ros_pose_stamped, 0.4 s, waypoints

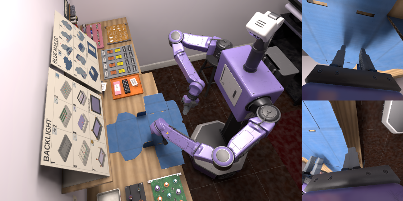R 350 -44 24, 37 24 -90, -93 1 -38, 0. L 555 29 30, 0 -42 -91, 100 -1 0, 41. Base. Camera 661 615 1184, -8 -57 -82, -97 23 -6
right_pose: {position: {x: 0.3499, y: -0.0439, z: 0.0244}, orientation: {x: -0.701, y: 0.676, z: -0.051, w: 0.220}}
right_gripper: {position: 0.0000}
left_pose: {position: {x: 0.5545, y: 0.0295, z: 0.0302}, orientation: {x: 0.694, y: 0.686, z: -0.154, w: 0.154}}
left_gripper: {position: 0.0410}
base: {forward: 0.0000, left: 0.0000, turn_left: 0.000}

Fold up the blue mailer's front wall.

right_pose: {position: {x: 0.3714, y: -0.0450, z: -0.0139}, orientation: {x: -0.696, y: 0.660, z: -0.099, w: 0.263}}
left_pose: {position: {x: 0.5552, y: 0.0285, z: 0.0120}, orientation: {x: 0.694, y: 0.686, z: -0.154, w: 0.154}}
